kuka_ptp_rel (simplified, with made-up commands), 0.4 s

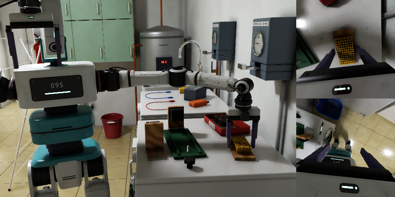R joints 157 13 -106 78 -26 106 -115, 302 -43 427, 0 0 -100, 0 -100 0, 128. L joints 96 75 -103 39 -83 87 -58, 377 730 35, 0 0 -100, 37 93 0, 90. Torso joints 394. Base. Camera 1284 65 533, -93 26 -26, 28 96 -3

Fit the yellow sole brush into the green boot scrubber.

R: PTP_REL {A1 -0.02, A2 -0.05, A3 0.00, A4 -0.06, A5 0.00, A6 0.02, A7 -0.01}
L: PTP_REL {A1 -0.50, A2 -0.18, A3 -0.05, A4 -0.25, A5 0.28, A6 -0.31, A7 -0.08}
L: GRIP(51.2)
